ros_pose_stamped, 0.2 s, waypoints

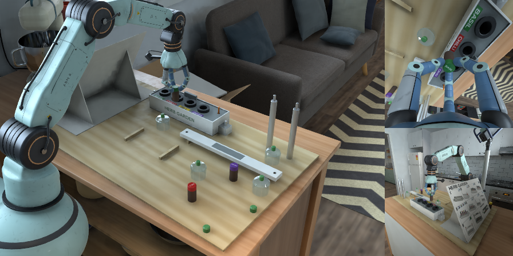R 573 -15 146, 2 -2 -100, 100 -6 2, 21, tips 0 -18 146, 16 9 146, -17 10 146. Base. Camera -524 -929 889, 67 51 -54, 60 -80 0
pose: {position: {x: 0.5731, y: -0.0152, z: 0.1461}, orientation: {x: 0.730, y: 0.684, z: 0.001, w: 0.012}}
gripper: {position: 0.0208}
thumb: {thumb_x: 0.0000, thumb_y: -0.0176, thumb_z: 0.1461}
index: {index_x: 0.0158, index_y: 0.0090, index_z: 0.1464}
middle: {middle_x: -0.0167, middle_y: 0.0099, middle_z: 0.1461}
base: {forward: 0.0000, left: 0.0000, turn_left: 0.000}

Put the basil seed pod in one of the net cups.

pose: {position: {x: 0.5968, y: 0.0330, z: 0.1521}, orientation: {x: 0.729, y: 0.684, z: 0.000, w: 0.007}}
gripper: {position: 0.0064}
thumb: {thumb_x: 0.0000, thumb_y: -0.0093, thumb_z: 0.1427}
index: {index_x: 0.0054, index_y: 0.0026, index_z: 0.1413}
middle: {middle_x: -0.0059, middle_y: 0.0039, middle_z: 0.1411}
base: {forward: 0.0000, left: -0.0002, turn_left: 0.000}
